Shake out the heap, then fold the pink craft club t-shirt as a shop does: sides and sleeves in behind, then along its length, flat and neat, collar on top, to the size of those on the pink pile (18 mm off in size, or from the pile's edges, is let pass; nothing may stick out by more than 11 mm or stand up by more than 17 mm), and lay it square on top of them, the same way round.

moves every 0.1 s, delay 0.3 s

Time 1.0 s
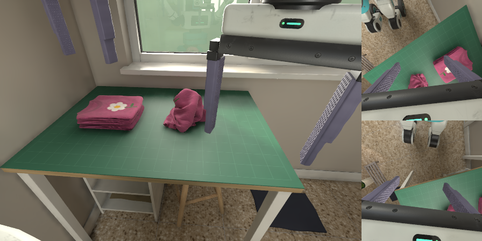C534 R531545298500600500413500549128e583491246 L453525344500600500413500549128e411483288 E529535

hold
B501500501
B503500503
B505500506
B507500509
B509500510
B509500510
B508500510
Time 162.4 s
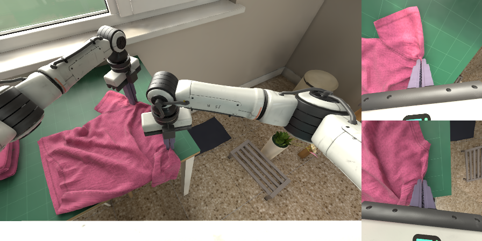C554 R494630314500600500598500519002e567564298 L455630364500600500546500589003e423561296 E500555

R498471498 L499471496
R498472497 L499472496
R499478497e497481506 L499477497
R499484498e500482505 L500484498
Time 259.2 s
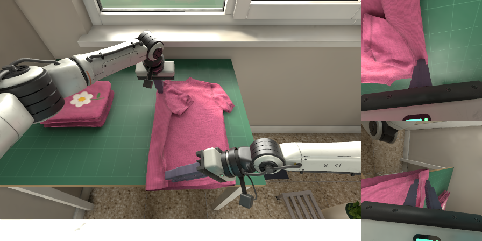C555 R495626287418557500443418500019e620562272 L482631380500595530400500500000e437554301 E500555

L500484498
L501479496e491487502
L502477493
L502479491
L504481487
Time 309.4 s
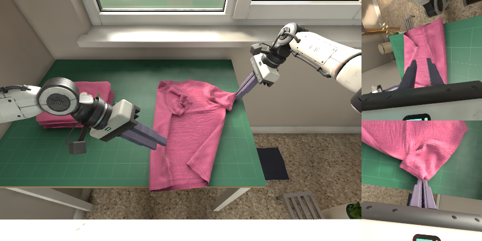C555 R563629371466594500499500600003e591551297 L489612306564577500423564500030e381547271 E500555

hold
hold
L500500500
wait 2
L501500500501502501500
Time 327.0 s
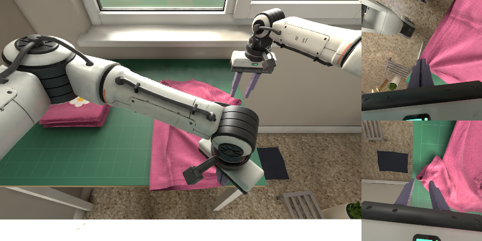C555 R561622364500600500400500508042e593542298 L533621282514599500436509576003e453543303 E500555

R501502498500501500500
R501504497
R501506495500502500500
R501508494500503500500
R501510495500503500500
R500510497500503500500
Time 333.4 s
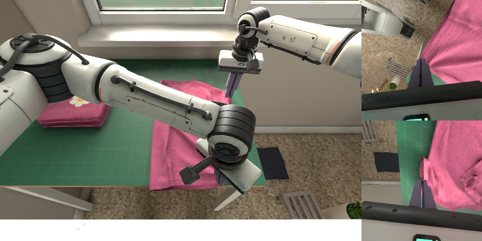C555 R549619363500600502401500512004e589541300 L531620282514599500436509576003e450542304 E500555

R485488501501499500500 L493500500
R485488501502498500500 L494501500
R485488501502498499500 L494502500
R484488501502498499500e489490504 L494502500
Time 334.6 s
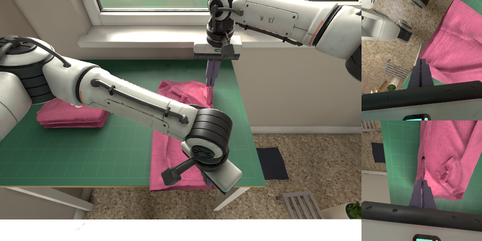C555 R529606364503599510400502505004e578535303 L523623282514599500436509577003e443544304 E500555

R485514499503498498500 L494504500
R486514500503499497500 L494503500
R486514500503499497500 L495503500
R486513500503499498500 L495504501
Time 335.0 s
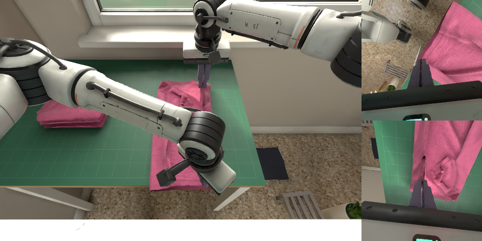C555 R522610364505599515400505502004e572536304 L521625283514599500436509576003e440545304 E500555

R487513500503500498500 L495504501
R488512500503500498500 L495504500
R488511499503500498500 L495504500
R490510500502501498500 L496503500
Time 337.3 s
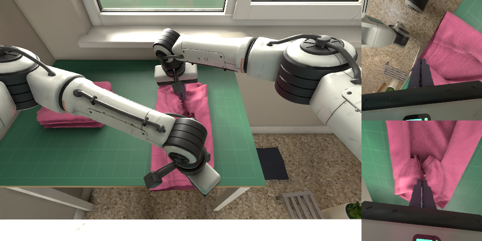C555 R505624365515596525401514504004e553543303 L515629283514599500436509577003e435546303 E500555

R492501501502500500500 L498501500
R493501501 L497501500
R492502501501500500500
R494501501 L498500500
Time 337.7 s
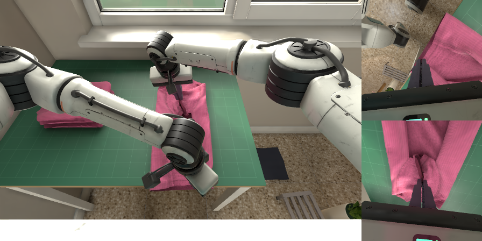C555 R502625365515595527401515504004e550544302 L514630283514599500436509576003e434547303 E500555

R497500500 L499500500
R499500500
hold
hold
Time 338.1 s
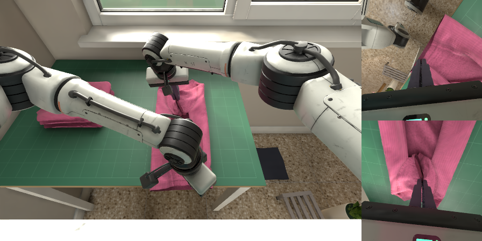C555 R499625365515595528401515504004e547544302 L513630283514599500436509576003e433547303 E500555

hold
R498501500
R496501500
R495502500500500499500
R494502500
R493503500
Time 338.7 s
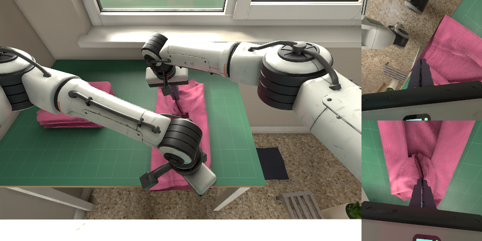C555 R499625366515595528401515504004e545545301 L513630283514599500436509576003e433547303 E500555

R494503501
R495502501
R496501500
hold
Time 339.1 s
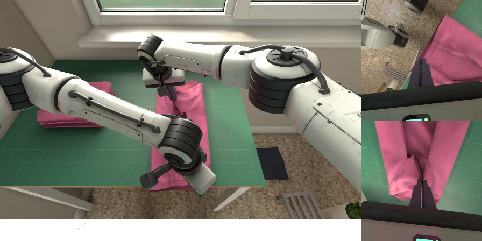C555 R496626366516595528401516504004e541546300 L513630283514599500436509576003e433547303 E500555

hold
hold
hold
hold
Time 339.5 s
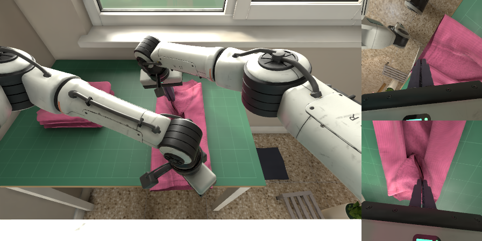C555 R495627366516595528401516504004e539546299 L513630283514599500436509577003e433547303 E500555

R499500500500500501504 L500500500500500500510
R498500500500500501515
R498500500500499502500
R497500500500499502527 L500500500500500500509
R497499501500500502500
R496499500500500502521 L500500500500500500509
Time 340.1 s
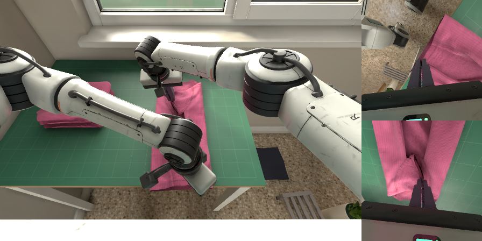C555 R494627366515595528401514504004e540546300 L513630283514599500436509577013e433547303 E500555

R497499500500499502500
R497500500500499502506 L500500500500500500504
R498500500500499502500
R498500500
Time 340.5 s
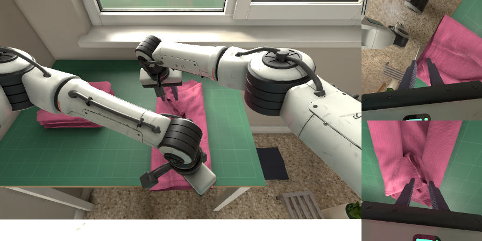C555 R493627366512595528401511503044e542546300 L513630283514599500436509577030e433547303 E500555

R499499501500500501500
R499500500
hold
hold
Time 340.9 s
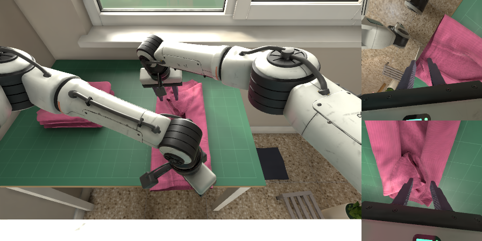C555 R492626366509595528400509502050e542546300 L513630283514599500436509577034e433547303 E500555

R500498500 L499497500
R499495499 L499493500
R499492499 L498490500
R500490499 L497487500
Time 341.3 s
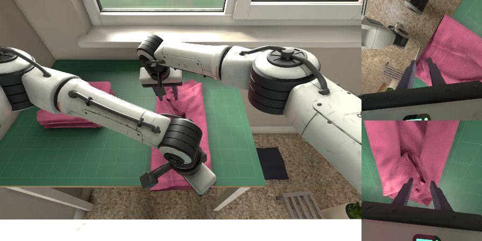C555 R492626366509596528400509502050e543546300 L513629283514599500436509577034e433546303 E500555

R500487499500501500500 L495484500500501500500
R500485498499502501500 L493484501500503500500
R504484498499504503500 L489484503501505500500
R508483499499506504497 L485483507501507500503
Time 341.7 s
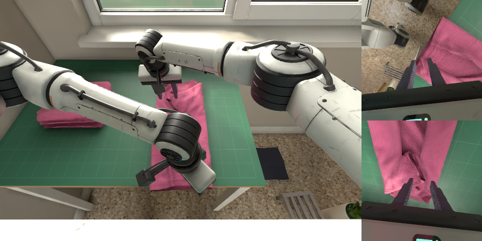C555 R492622365509596528400509503050e544543301 L511624283514599500437509577034e431543303 E500555

R512484499498507505500 L480484509501508500500
R513485499498507505500 L478486512501509500505
R513488499498507504500 L476488514501509501500
R512492499498507504500 L476489514501509501505
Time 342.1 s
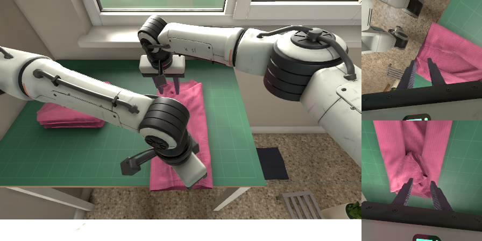C555 R495615365506596526401503511047e551539303 L505617285514599500445508583034e423538302 E500555

R512494499498507503500 L476491513501509500500
R512494500498508502500 L477493513501508500500
R511495500499508502500 L477494513501508500500e478491488
R511496500499508502500 L478494513502508500500
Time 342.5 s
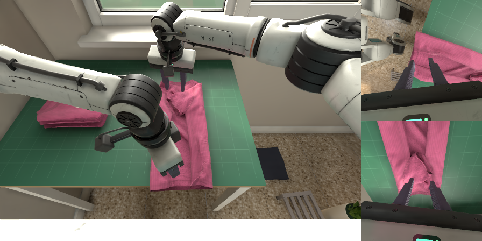C555 R500611364503597523402498521047e558537304 L495612291514599500457506590040e411534297 E500555

R512496500498508502500 L478494513502507500500
R511495500498508502500 L477495513501507501503
R512497500499508502500 L476496513501508501500
R512498500499508502497 L477496513501508500500
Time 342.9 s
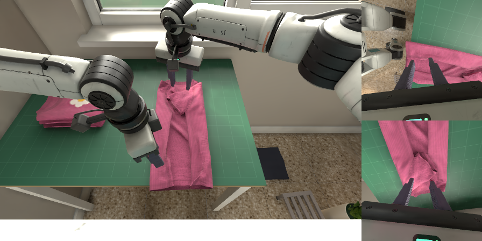C555 R505608364502598521406495533047e563536304 L485609297515599500467505594040e401531292 E500555

R512498500498508502500 L477496514501507500500
R511497501498508502500 L477497514501507501500
R511498501499507502500 L478498513501507501500
R509499501499506502500 L480498512501506500500
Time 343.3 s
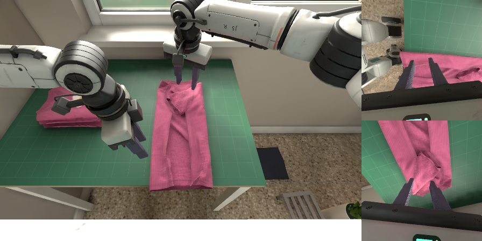C555 R510607364501598519411493544047e567535304 L475607303515599500479503598043e392530286 E500555

R507500501499505502500 L484499510501505500500
R506500501499504501500 L487500508501504500500
R505500500499503501500 L491500506501503500500
R503500500499502500500 L494500504
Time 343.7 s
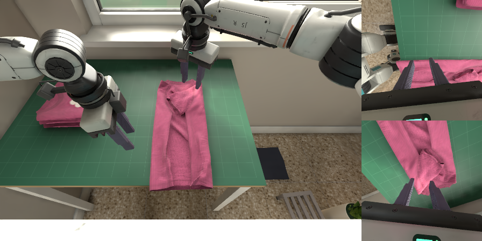C555 R514606365500599517416491553044e571535304 L466606308514599500488502599043e387530281 E500555

R501500500500501500500 L497500501500501501500
hold
L500500500
hold
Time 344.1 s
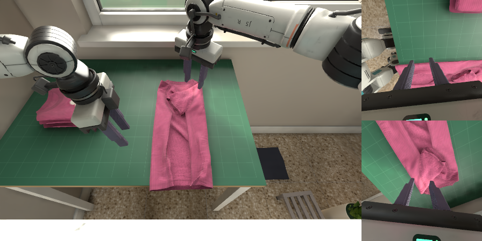C555 R516606365500599516418491556044e571536304 L463606310514599500491501600043e386531279 E500555

B501500500
B510500500
B525500500
B539500500
B544500501
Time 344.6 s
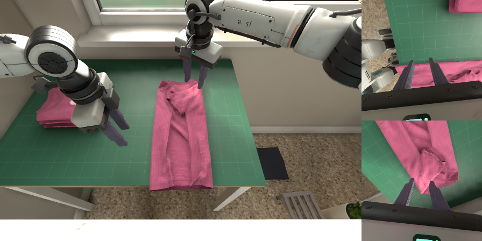C555 R516606365500599516418491556044e572536304 L463606310514599500491501600043e386531279 E500555

B538500501
B524500500
hold
hold
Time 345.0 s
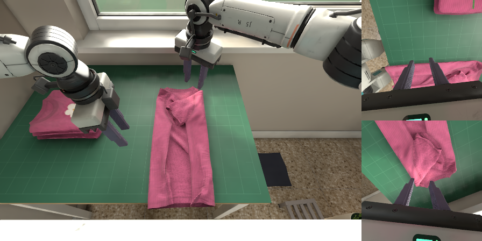C555 R516606365500599516418491556044e572535305 L463606310514599500491501600043e386530280 E500555

hold
hold
hold
hold
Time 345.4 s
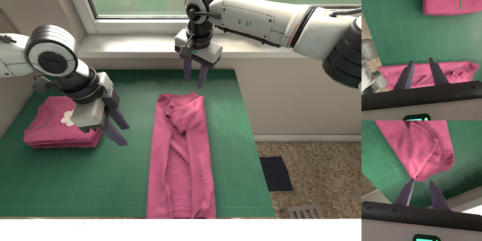C554 R516606365500599516418491556044e571536304 L463606310514599500491501600043e386531279 E500555

hold
R501500500500501500500 L501500503
R501500500499503501500 L501500507
R502500501499505501500 L502500511
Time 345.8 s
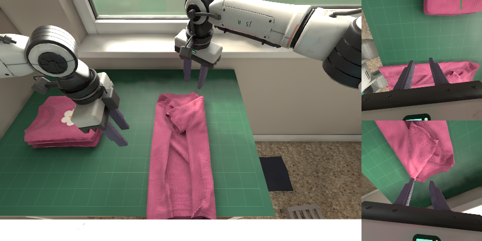C555 R516606365500599516418491556044e572536304 L463606310514599500491501600043e386531279 E500555

R503501501499506501503 L504500515500501500503
R504501501499508502500 L505500520
R505501501498510502500 L506500525500501501504
R505501502497511502500 L506501528
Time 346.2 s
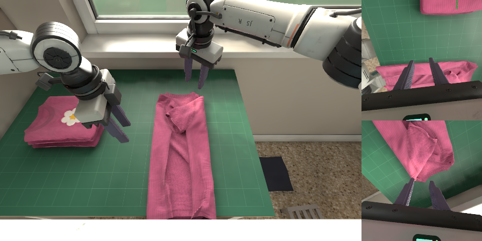C555 R516606365500599515421490561044e572536304 L464606314514599500492501600043e388531281 E500555

R505502502497512503500 L507501529501501500500
R505502502498512503500 L508501530
R505502502498512503503 L508501529501501500503e519497514
R504502503498512503500 L508501529e520498514
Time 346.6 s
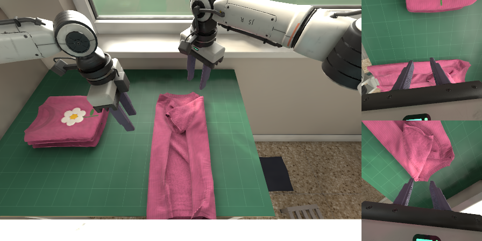C555 R519607366498599512433490573047e572536304 L467606326513599499493502600047e394531287 E500555

R504502503498512502500 L508500529501501500500
R504502503498512502500 L509501528501502500500
R503503502497512503500 L509502528
R503504503497512503500 L509503528501501501500
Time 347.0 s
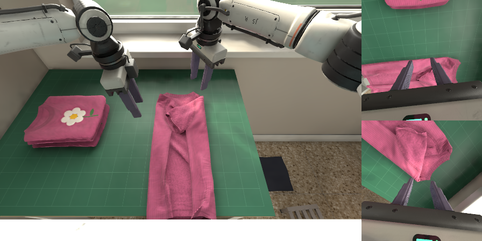C555 R520607367496599509448490585050e572537304 L471606338513599499495501600050e403531293 E500555

R503504503498512502503 L509504528501501501503
R503505503498512502500 L509506527
R503506504497513502504 L509508527501501500504
R502509504497512502500 L510510527501501501500
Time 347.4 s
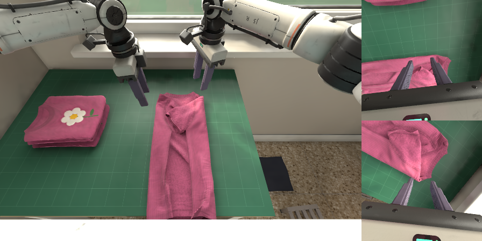C555 R522609368494600506465492593050e571539304 L475608351512599499497501600050e413533298 E500555

R502510504497512502500 L510511526
R502511504497511501500 L510513524501501501500
R501511504497510501500 L509513523
R501510504498509501500 L508511519
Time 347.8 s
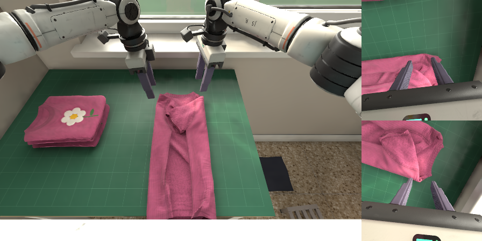C555 R523612370491600503483496598054e568541304 L479612362511599499498501600054e427537303 E500555

R502508503499507501503 L506508515
R501506502499505500500 L504505511
R500504502499504500500 L503504508501501500500
R499502501
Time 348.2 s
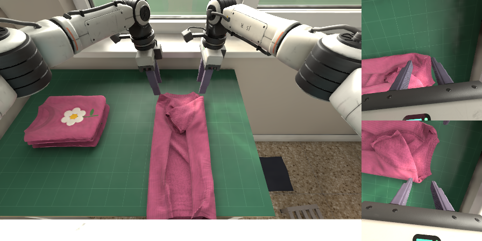C555 R524617371490599501497499600054e564543304 L482617370511599499499501600054e441541304 E500555

L500501502
hold
L500500500
hold
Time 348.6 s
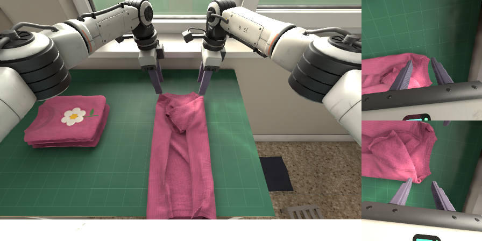C555 R524618372490599500500500600057e562543304 L483618372511599500500500600054e446542304 E500555

hold
R500502499 L500501500
R500503499 L500503499500500500504
R500506498 L500506498
R500508497 L500508497500500500505
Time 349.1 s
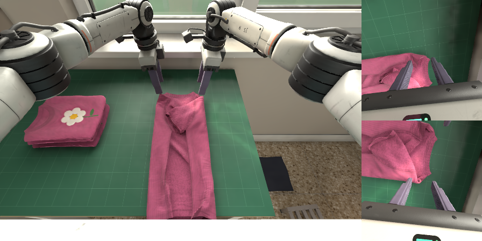C555 R524618372490599500500500600057e562543304 L483618372511599500500500600054e446542304 E500555

R500510496 L499510497
R500510496 L499511497
R500511497 L499511498
R500511498 L500511499
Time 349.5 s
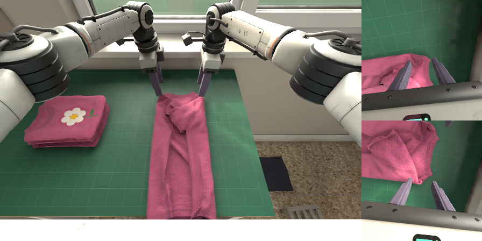C555 R524621371490599500500500600057e564545303 L483620371511599500500500600059e444543304 E500555

R500511499 L501511500
R500510500 L500511500500500500503
R500511500 L500511500
R499511500 L500510500
